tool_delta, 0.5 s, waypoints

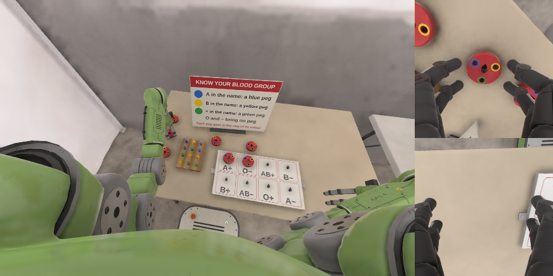R 558 652 85, 0 100 0, -99 0 16, 126, tips 18 -74 147, 18 74 147, -18 74 147, -18 -74 147. L -217 721 464, 0 100 -1, -46 1 89, 62, tips 18 39 147, 18 -39 147, -18 -39 147, -18 39 147. Base. Camera 761, 0 87 50, 100 0 0

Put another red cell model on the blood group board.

R500500500 L500501524499500500501t500500500i500500500m500500500r500501500
